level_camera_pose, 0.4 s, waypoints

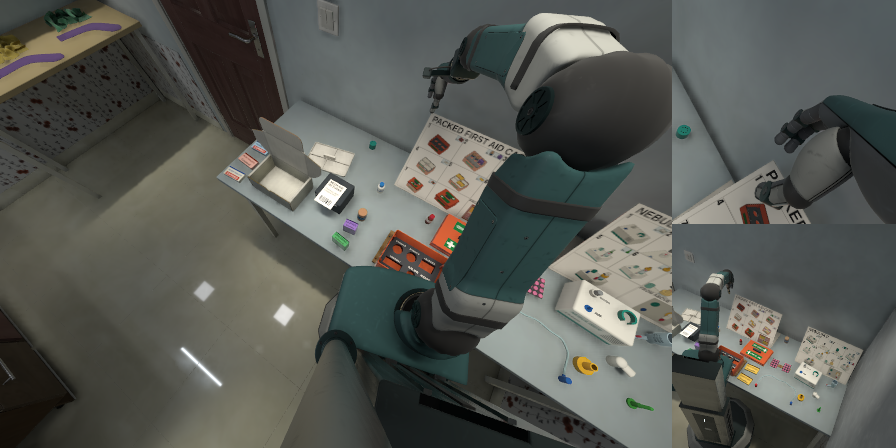R 298 476 621, 1 100 1, 18 -1 98, 48, tips 15 15 125, 24 78 125, 6 78 125. Base. Camera 822, 0 92 40, 100 0 0
R574619405501600501518499598048t500500500i500500500m500500500 B500500500

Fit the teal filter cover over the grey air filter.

R548622431500600503501497600048
